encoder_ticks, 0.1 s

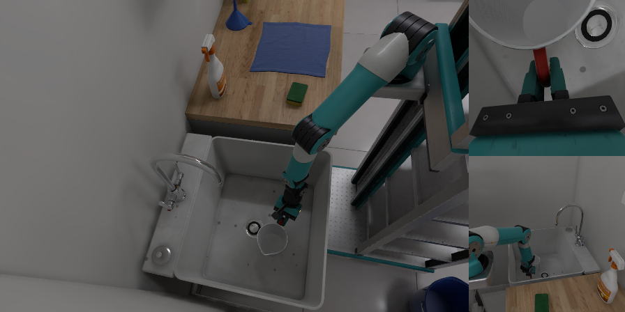R joints -49 109 70 -13 -30 -25, 490 281 112, 19 51 -84, 94 -34 0, 13. Torso joints 873. Camera 493 601 1300, 19 -43 -88, -97 -20 -11
1490,3284,2848,1900,1709,1769,13,873

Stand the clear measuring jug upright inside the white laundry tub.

1493,3294,2833,1898,1711,1767,1,873
